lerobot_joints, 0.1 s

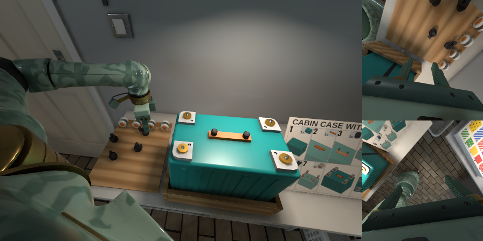R joints 117 -23 67 96 -2 159 28, 415 -390 501, 0 0 -100, 0 -100 0, 110. L joints 100 85 -102 122 115 -98 27, 371 400 206, 0 0 -100, 65 76 0, 48. Torso joints 306. Base. Head 38 45. Camera 143 50 625, 56 43 -71, 61 -79 0
{"right_j1.pos": 116.7, "right_j2.pos": -22.9, "right_j3.pos": 67.1, "right_j4.pos": 95.9, "right_j5.pos": -1.9, "right_j6.pos": 159.1, "right_j7.pos": 28.4, "right_grip.pos": 100, "left_j1.pos": 100.5, "left_j2.pos": 85.1, "left_j3.pos": -102.3, "left_j4.pos": 122.1, "left_j5.pos": 114.5, "left_j6.pos": -97.6, "left_j7.pos": 26.7, "left_grip.pos": 43, "t1.pos": 306.5, "forward.pos": 0.0, "left.pos": 0.0, "turn_left.pos": 0.0, "pan.pos": 37.9, "tilt.pos": 45.0}

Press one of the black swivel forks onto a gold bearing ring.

{"right_j1.pos": 116.6, "right_j2.pos": -22.9, "right_j3.pos": 67.1, "right_j4.pos": 95.9, "right_j5.pos": -1.9, "right_j6.pos": 159.1, "right_j7.pos": 28.4, "right_grip.pos": 100, "left_j1.pos": 94.5, "left_j2.pos": 88.1, "left_j3.pos": -104.9, "left_j4.pos": 119.1, "left_j5.pos": 106.4, "left_j6.pos": -87.9, "left_j7.pos": 16.1, "left_grip.pos": 43, "t1.pos": 306.5, "forward.pos": 0.1, "left.pos": -0.2, "turn_left.pos": 0.0, "pan.pos": 37.9, "tilt.pos": 45.0}
